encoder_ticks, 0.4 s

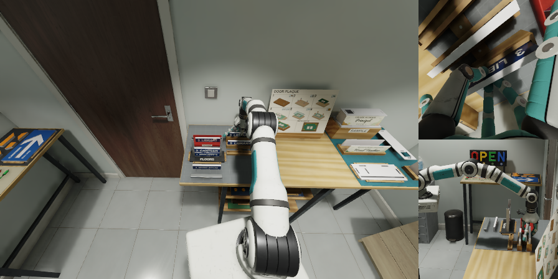R joints 18 68 50 0 61 -4, 743 -222 77, 0 0 -100, 97 -25 0, 10, tips 0 -13 147, 112 -37 130, 7 11 147, -7 11 147, -112 -37 130. Torso joints 827. Camera 22 167 871, 66 -15 -74, -23 -97 0
2254,2821,2622,2048,2747,2004,10,0,-13,147,112,-37,130,7,11,147,-7,11,147,-112,-37,130,827

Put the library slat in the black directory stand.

2237,2728,2703,2048,2759,2021,22,0,21,119,103,-33,137,-10,-14,124,11,-16,123,-103,-33,138,827
